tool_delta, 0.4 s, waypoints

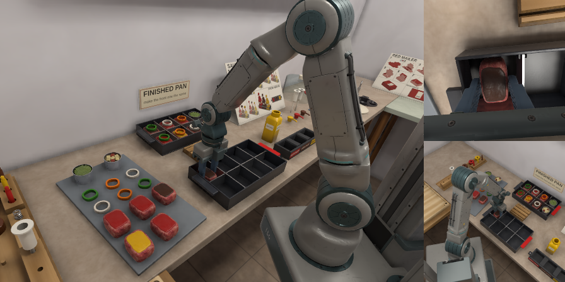R 49 539 667, 0 100 0, 72 0 69, 42. Base. Camera 578, 6 53 85, 99 -12 0

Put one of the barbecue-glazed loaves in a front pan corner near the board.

R500500500500500500514 B500500500
